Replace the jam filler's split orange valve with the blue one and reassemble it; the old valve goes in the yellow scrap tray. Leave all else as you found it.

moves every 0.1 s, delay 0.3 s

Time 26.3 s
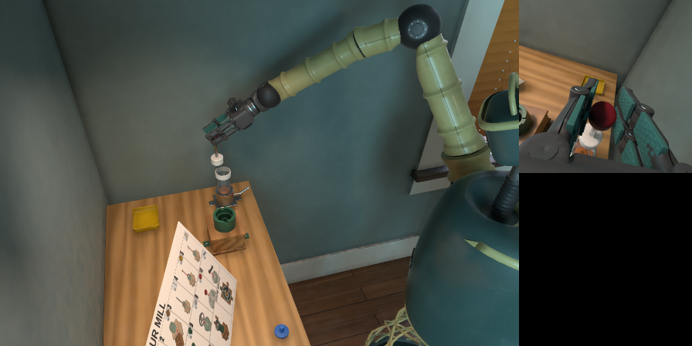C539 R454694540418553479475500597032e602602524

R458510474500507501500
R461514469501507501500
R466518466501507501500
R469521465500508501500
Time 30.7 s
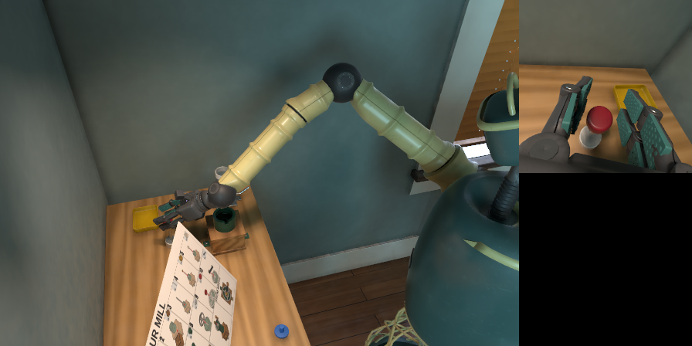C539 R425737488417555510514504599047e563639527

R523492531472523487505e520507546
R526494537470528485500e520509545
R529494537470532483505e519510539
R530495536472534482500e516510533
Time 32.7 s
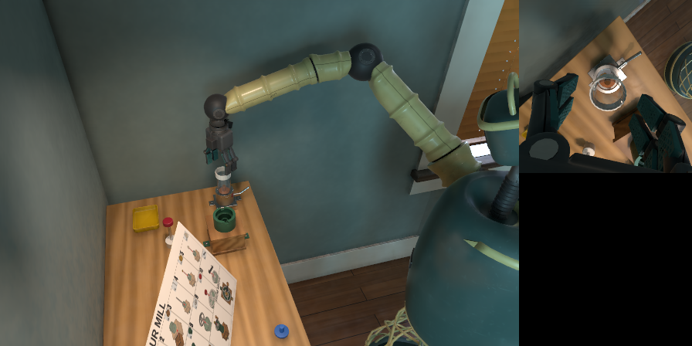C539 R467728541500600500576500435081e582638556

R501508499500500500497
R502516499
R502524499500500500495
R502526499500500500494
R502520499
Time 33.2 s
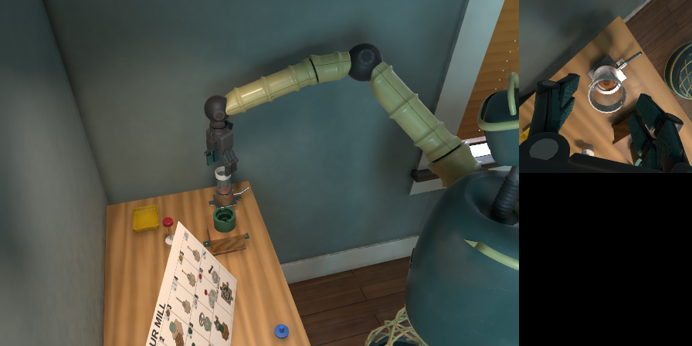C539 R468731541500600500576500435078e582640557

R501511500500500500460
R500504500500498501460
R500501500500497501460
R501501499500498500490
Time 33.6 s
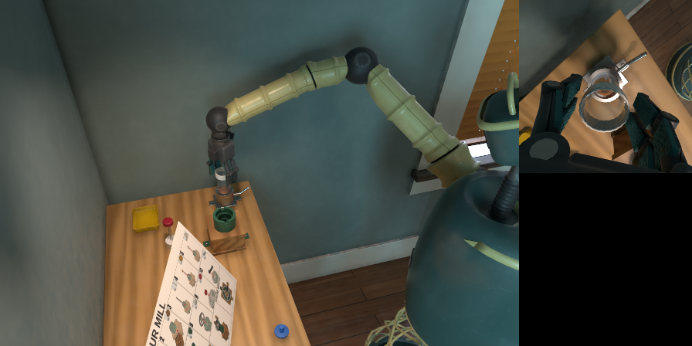C539 R468740540500600500576500435061e580642558

R501501499500499500490
R500501499500499500490
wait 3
R501501499500487500500
R501501499500474500500
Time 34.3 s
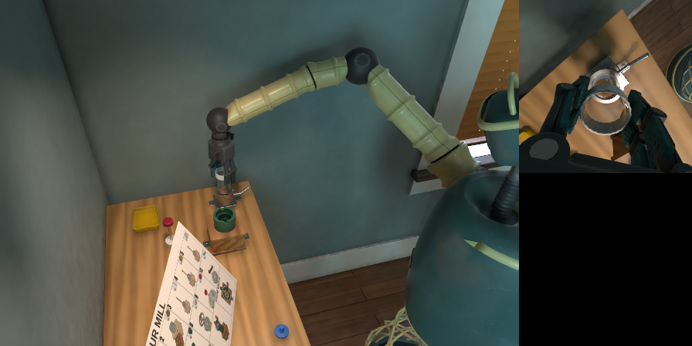C539 R468740541500600500577500436053e581643558

R501501499500462500500
R501501499501453500500
R501501499501449500500
R501501498501448500500
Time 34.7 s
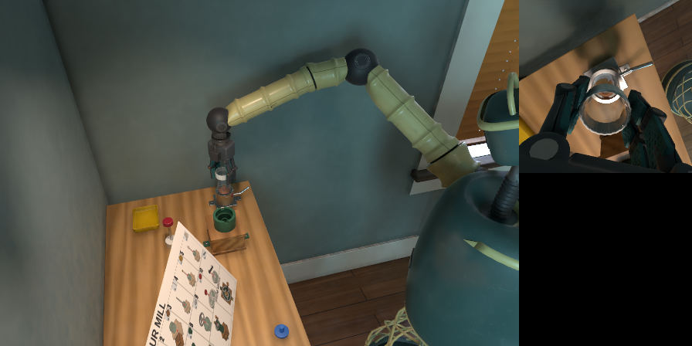C539 R468740541500600500597500474053e581646561

R501501498501449499500
R501501498501449499500
R501501499501448499500
R501501499501448499500
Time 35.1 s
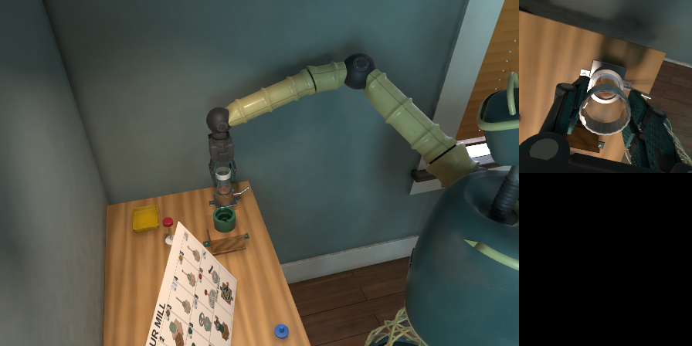C539 R468740541500600500591500541053e582652567

R502501499501449499500
R502501499501449499500
R502501499501449500500
R502501499502448500500
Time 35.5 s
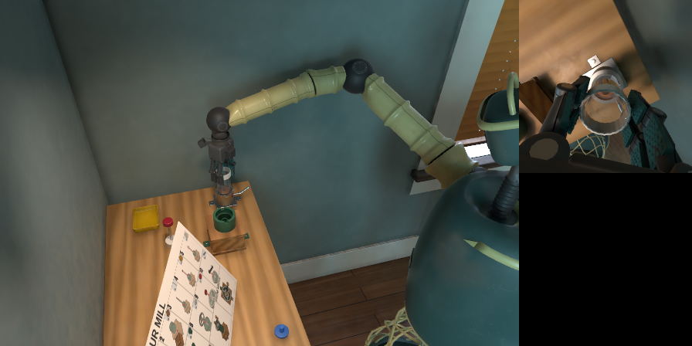C539 R468740541500600499527501596053e582659571

R502501499502448500500
R502501499502449500500
R501501499502449500500
R501501499502448501500
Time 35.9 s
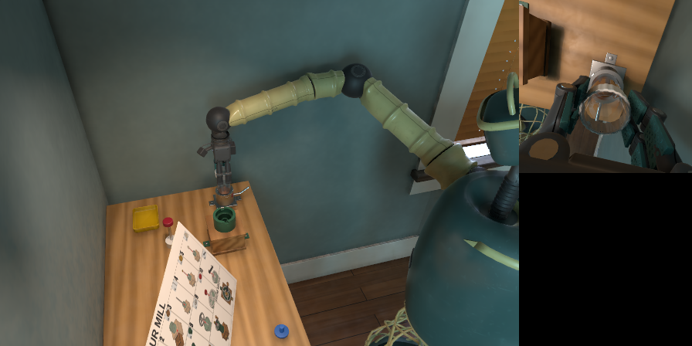C539 R468739540500600499452501588053e582665574

R501501500502448501500
R502501500502449501500
R501501500501449501500
R501501500501448501500
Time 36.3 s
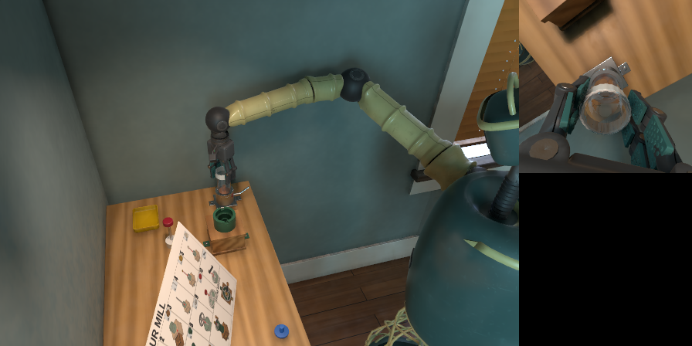C539 R468739540501600499404501529053e582669576

R501501500501449502500
R501501500500449501500
R501501500500448501500
R501501499500450501500
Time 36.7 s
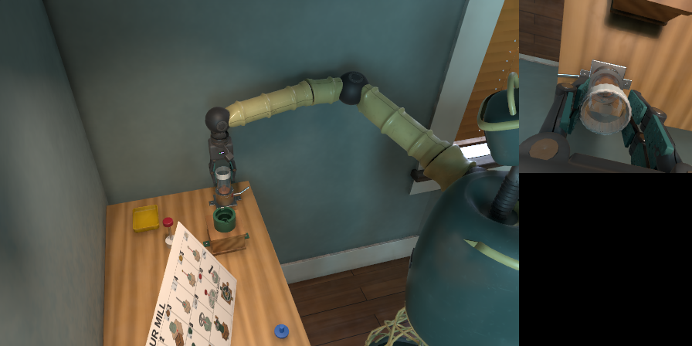C539 R468739540501600500407501462053e582673577

R501501499500461501500
R501501499500473501500
R501501499500485501500
hold
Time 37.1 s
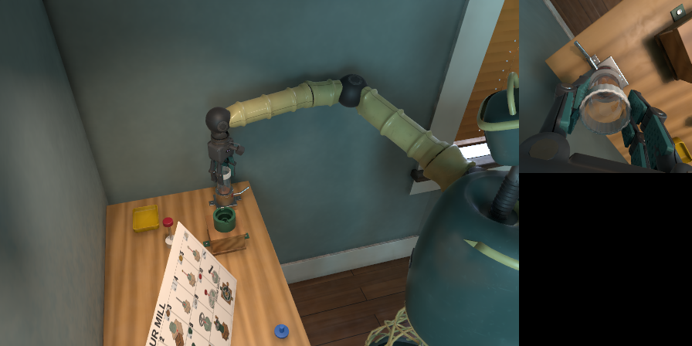C539 R468739541501600501453501412053e582676578

hold
R500500500500500500500
hold
hold
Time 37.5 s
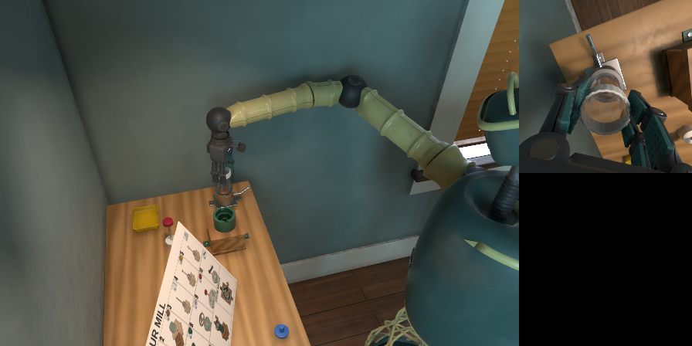C539 R468739541500600501465501406053e582676579

hold
R500500499500501500515
R500501499499504500500
R500501499499512500500
R500500500500522500500
R500499500500535500500
R500500499500546501500
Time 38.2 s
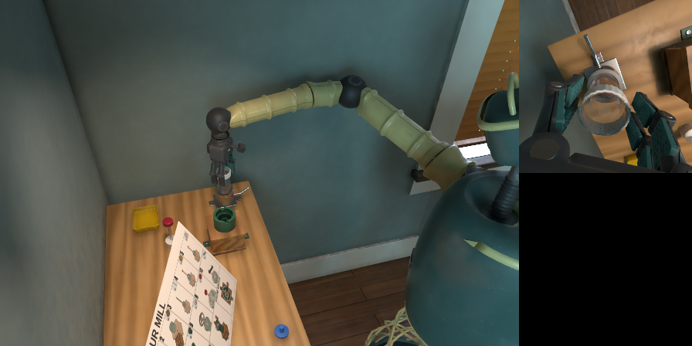C539 R468740540500600500453500412069e582676579

R500500499500550501500
R500500500500552500500
R500499500499552500500
R500499499499551500500
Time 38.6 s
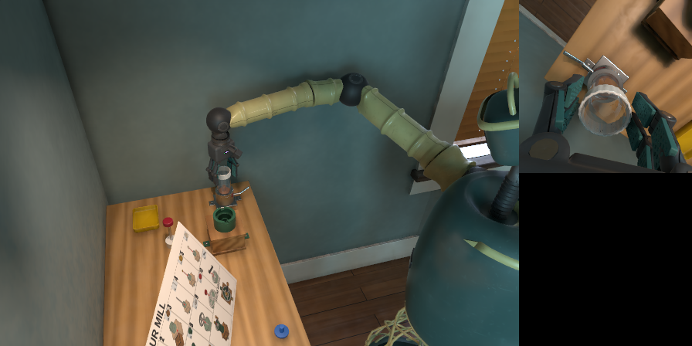C539 R468740540500600500412500453069e582673578

R500499499500551500500
R500499500500552500500
R500500499500552500500
R501500500500552501500
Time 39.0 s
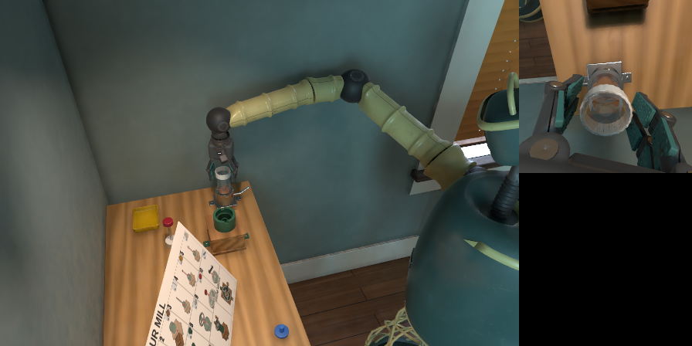C539 R468740541500600500405500530069e582669576

R500499500500552501500
R500499499499551500500
R500499500499551500500
R500500500500551500500
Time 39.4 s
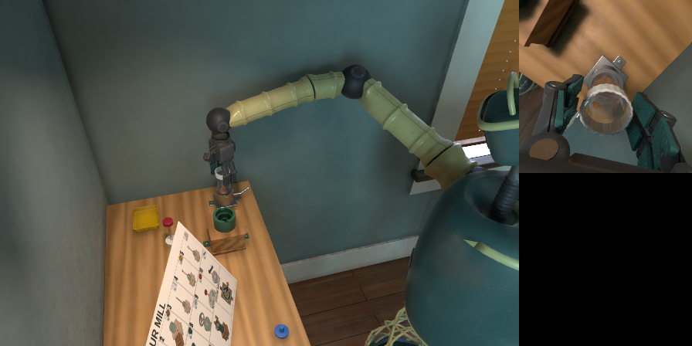C539 R468740540500600500455500589069e582663574

R500500499500551500500
R500499499500551500500
R500499500500551500500
R500499500500552501500
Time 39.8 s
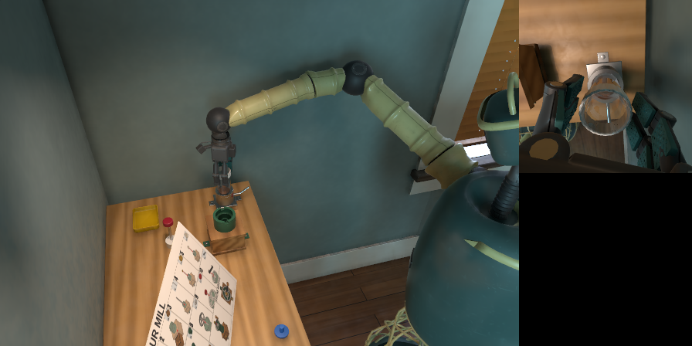C539 R468740540500600500532500595069e582658571

R500499499500552501500
R500499499500552500500
R500499500500551500500
R500500500500549500500
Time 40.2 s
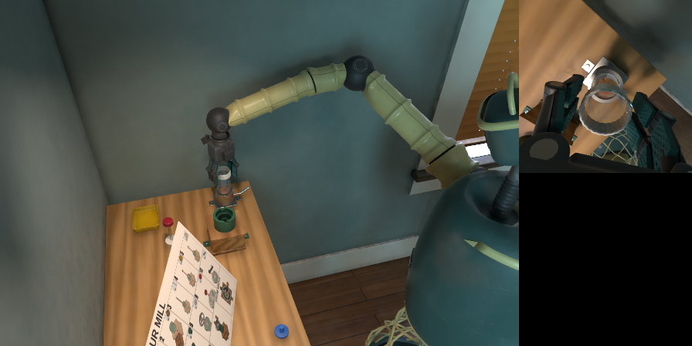C539 R468740540500600500594500535069e582652566

R501499500499539500500
R500499499500527500460
R500499500500515500460
R500500499500508500460
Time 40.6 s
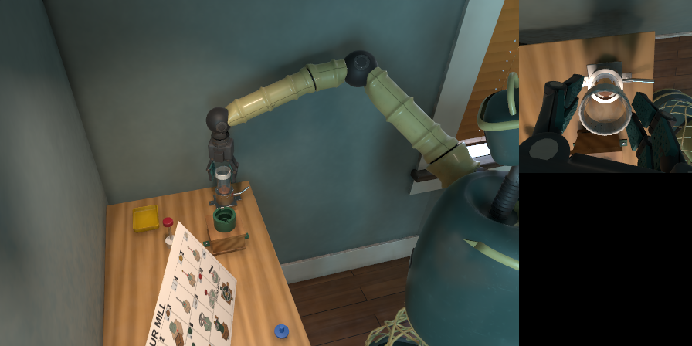C539 R468740541500600500595500470069e581646561

R501501500500504500460
R501501500500501500490
R501501500500490500490
R501501500500477500490
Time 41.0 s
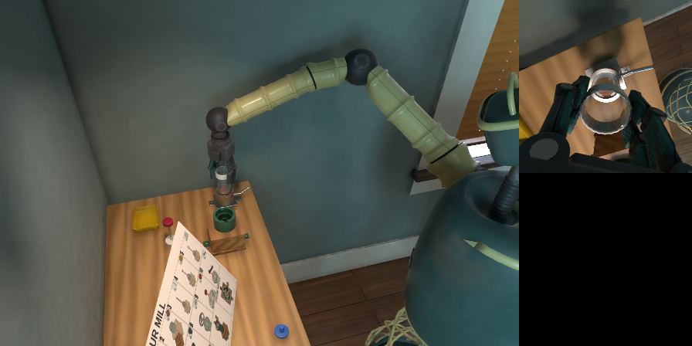C539 R468739540500600500591500459053e581644560

R501501500500462500500
R501500500501452500500
R501500500501447500500
R501500500500447500500
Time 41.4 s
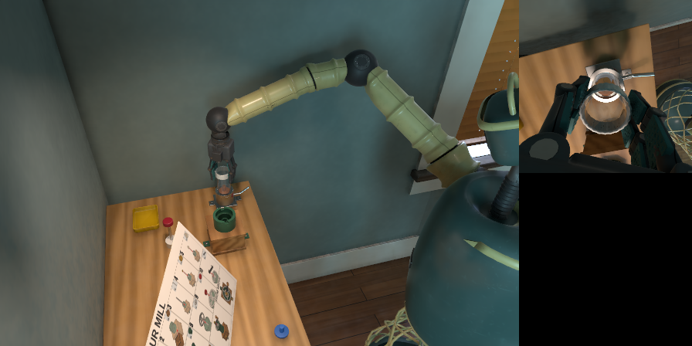C539 R468739540500600500599500490053e581647563

R500501500500447500500
R500501500501447500500
R500501500501447500500
R500501500501446500500
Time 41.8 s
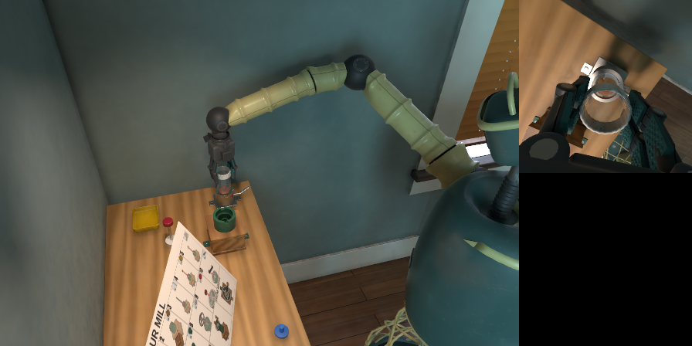C539 R468739540500600500577500564053e582654568

R500501499501447500500
R500501499501447500500
R500501499501447500500
R500501499501447500500
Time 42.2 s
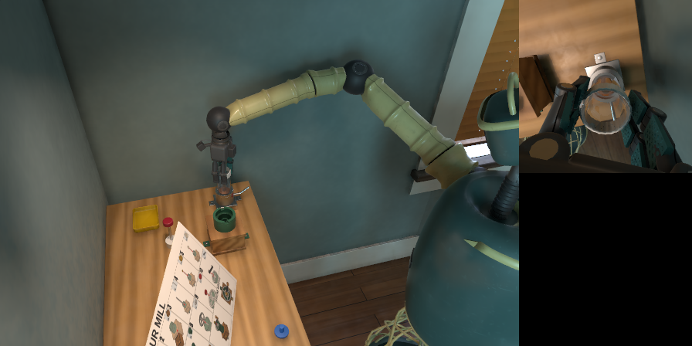C539 R468739541500600499507501600053e583660572

R500500499502447500500
R500500499502447500500
R500500499501448501500
R500500499501449501500
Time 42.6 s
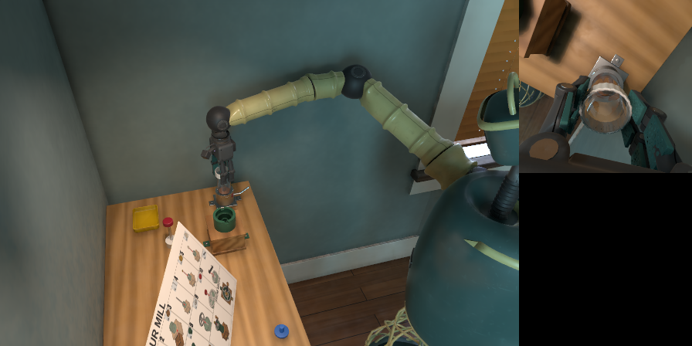C539 R468739541500600499433501574053e582666575

R501500499501449501500
R501500498501449501500
R501499498501450501500
R501499498501450501500
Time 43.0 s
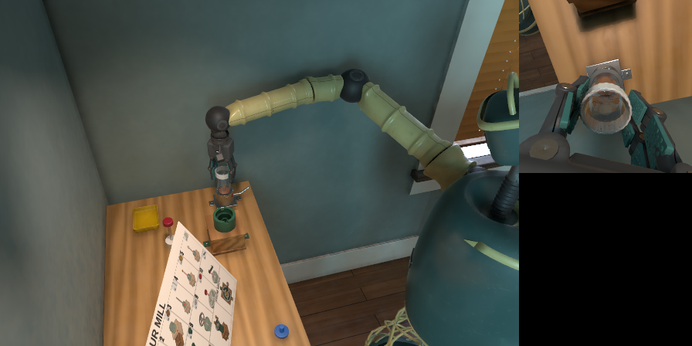C539 R468739541501600499400501506053e582670577

R501499498500449501500
R501499498500449501500
R501499498500457501500
R501499499500468501500
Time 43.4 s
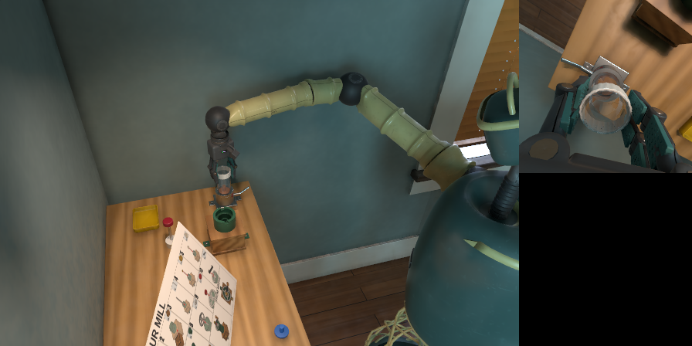C539 R468739541501600500424501435053e582674578

R501499499499481500500
hold
hold
R500497499
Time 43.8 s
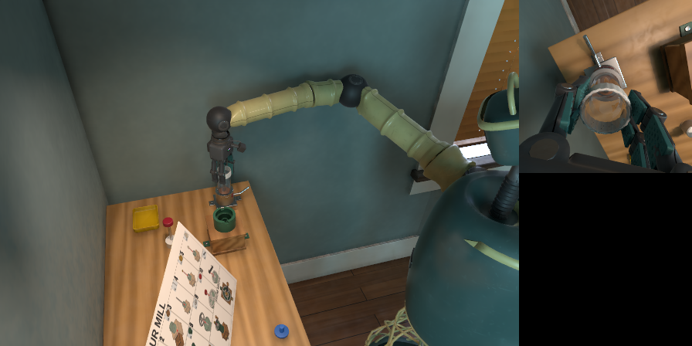C539 R468739541500600500465500406053e582676579

R500490499
R500481499
R498470499500503500500
R494465499501509500500
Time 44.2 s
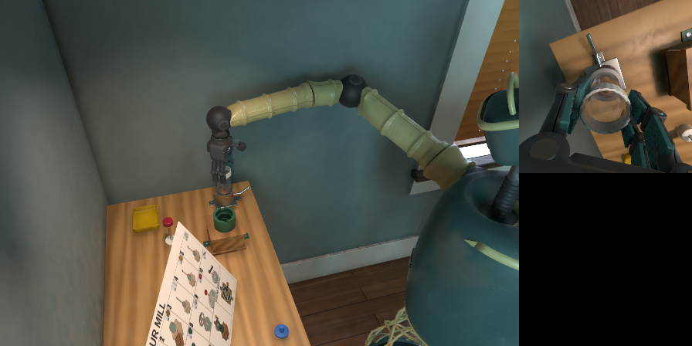C539 R468736541500600500465500406053e582675579

R486474500501523500500
R477490499500536500500
R470504500500544500500
R467512500500548500500
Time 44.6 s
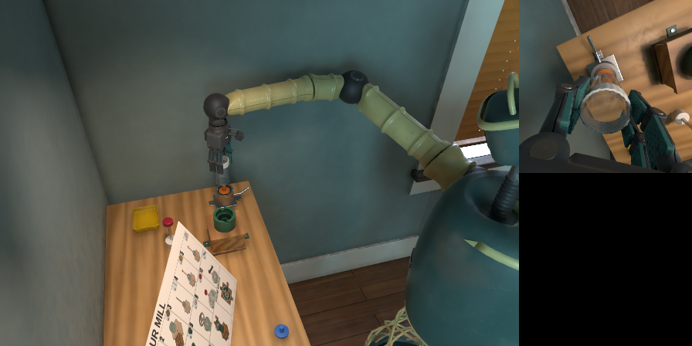C539 R465724540500600500449500414053e580669575

R466517500500550501500
R467520500501550501500
R469524500501548501500
R472528500501542501500
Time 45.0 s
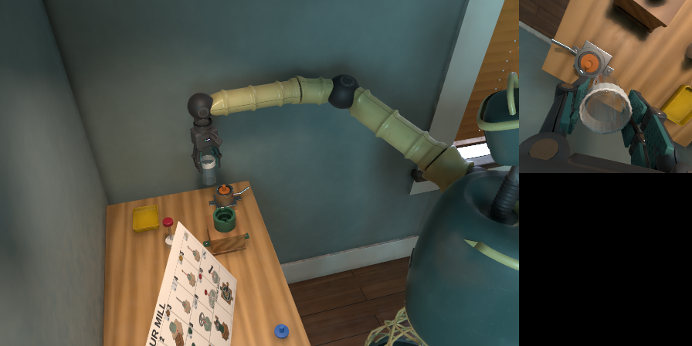C539 R451729541501600500405501468053e569671564

R481531500500528501500
R490531500500515502500
R497525500
R500516500
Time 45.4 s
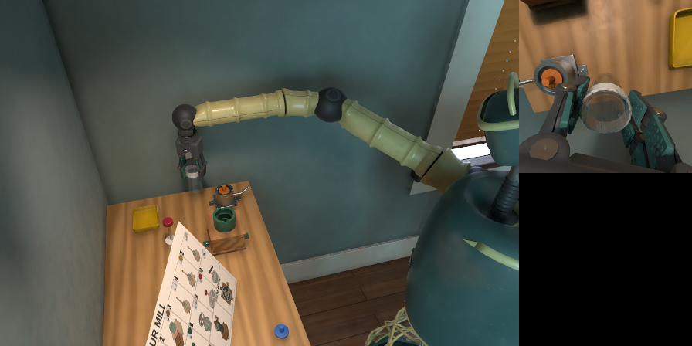C539 R439742541501600500405501530053e559678553

R501508499500500500500
hold
hold
hold
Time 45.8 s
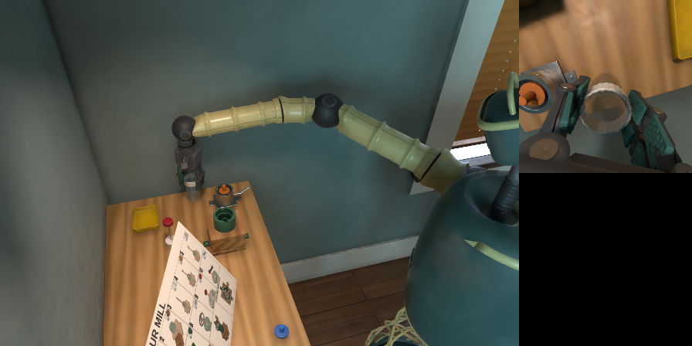C539 R439749541500600500406500533053e558681554

hold
R500504500
R500509500
R500510500
R500507500
R500503499
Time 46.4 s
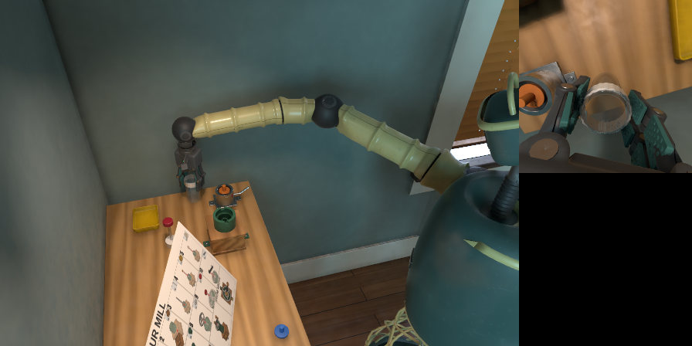C539 R439750541500600500406500533053e558682554

hold
hold
R500501500500500500515
hold
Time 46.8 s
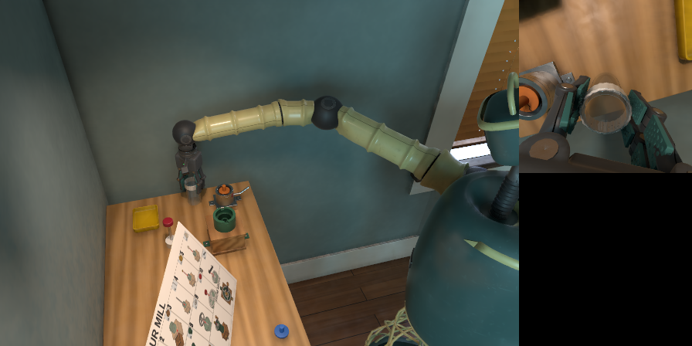C539 R439752541500600500406500533053e558683554

R500499499
R500497499
R500491499
R501484500
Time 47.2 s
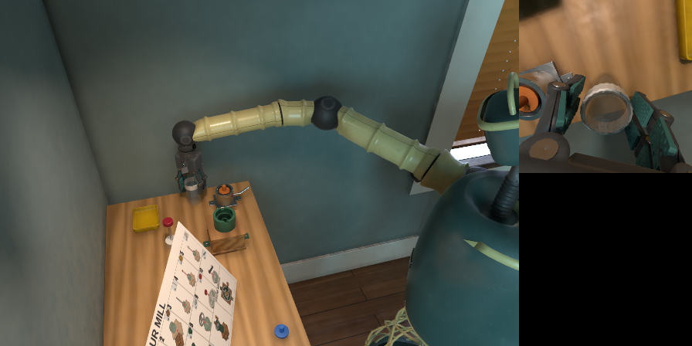C539 R439753541500600500406500533069e558683554

R502472500501502501500
R504463499502506502500
R510467497505516506500
R516477495507526510500
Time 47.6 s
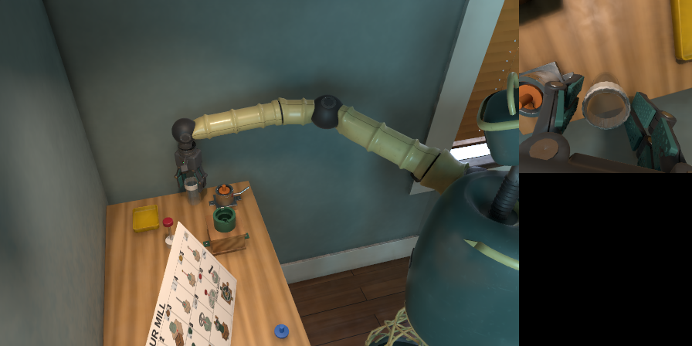C539 R439748541500600500406500533069e559679554

R520488495507531514500
R521496495507532516500
R521500494506532517497
R520501494503530517500
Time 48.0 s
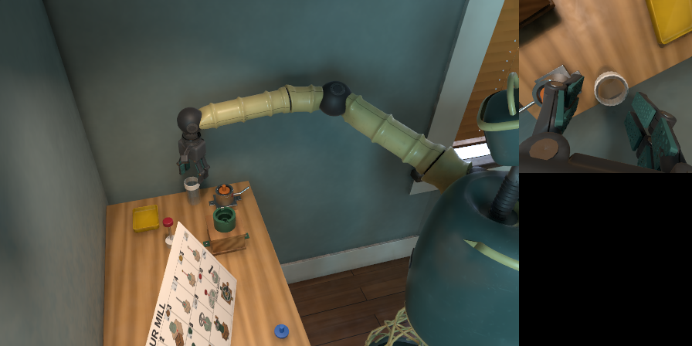C539 R445735539487598513424482563069e568666561

R520502495502529518500
R520503495501528519500
R520502494500527520500e514483502
R520502494500527521500e512492506
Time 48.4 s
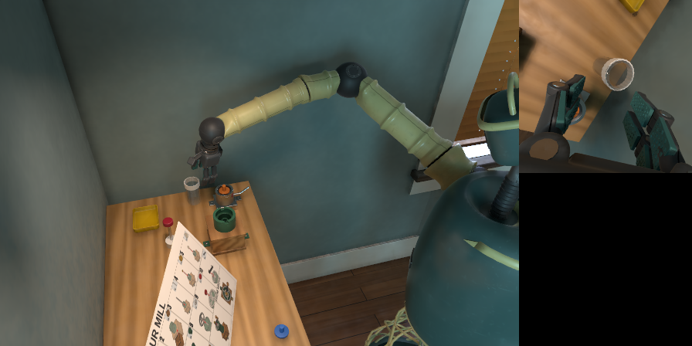C539 R453736537473592528462464585066e579653564

R519504495498526523500e509506513
R519505496497525525500e508508513
R519505496496525526500e505510511
R519506495495524529500e503524518
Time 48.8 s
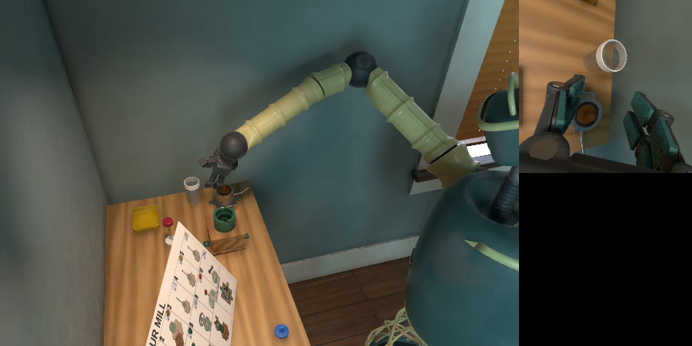C539 R462737535459581543512459590066e584650567

R519508497495523530500e500527517
R514510501495519526500e497513505
R509508501496513520500e496506500
R504504500498507511500e498505501
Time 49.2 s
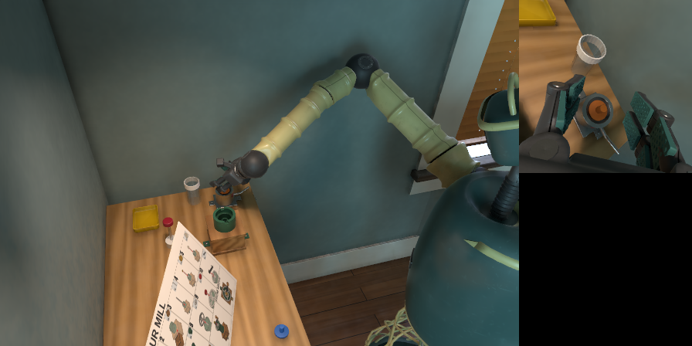C539 R471740533445561557562484577066e586658574

R501502500e499503501
Re499501500
R500500500500500500500
hold
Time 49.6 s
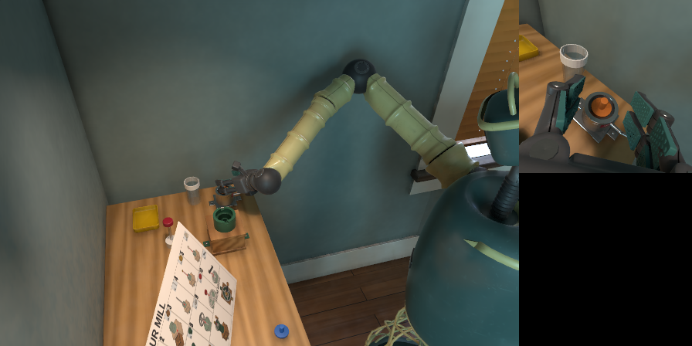C539 R474742534442553562573500569066e585660574

R500500500500500500495
R498503503
R496507506500500500476
R494512509
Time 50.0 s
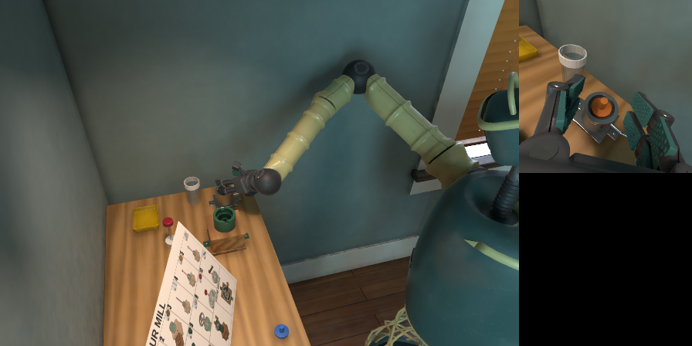C539 R474742534442553562573500569066e585660574

R491515512500500500482
R490514512
R491511510
R494507506
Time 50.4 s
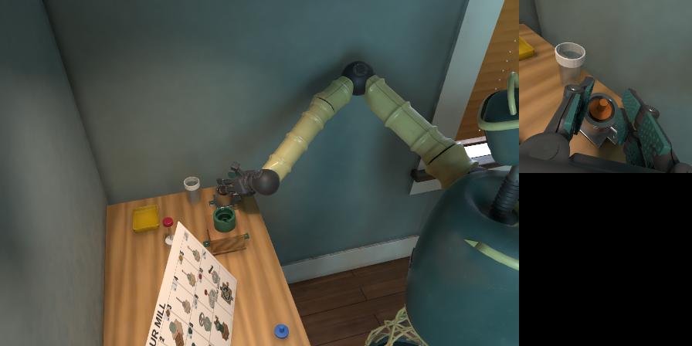C539 R472746537442553562573500569038e584663575

R497504504500500500470
R498502502500499500500
R499501500500497500500
hold
